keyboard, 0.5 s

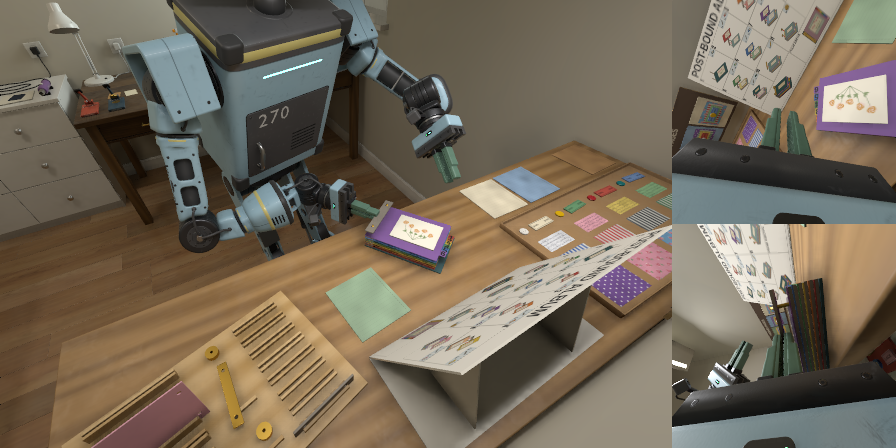R 80 544 608, 85 0 -53, 0 100 0, 3. L 245 417 588, 24 54 -81, -51 78 37, 10. Base. Camera 600, -2 69 73, 100 3 0

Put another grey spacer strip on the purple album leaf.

R> a21 f1 w9 z15
